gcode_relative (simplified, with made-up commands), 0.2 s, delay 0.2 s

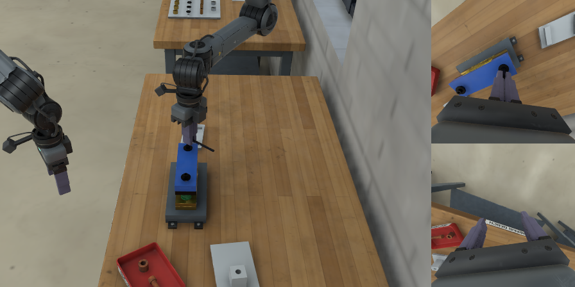R 360 -279 145, 0 0 -100, -92 -40 0, 75. L 252 66 159, 0 0 -100, -69 73 -1, 5. Base. Camera 1295 -42 963, -78 14 -62, 15 99 2

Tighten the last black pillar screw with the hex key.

T2 G91 G1 X0.0 Y0.0 Z2.5 A0.1 B-0.1 C0.1 S1.0
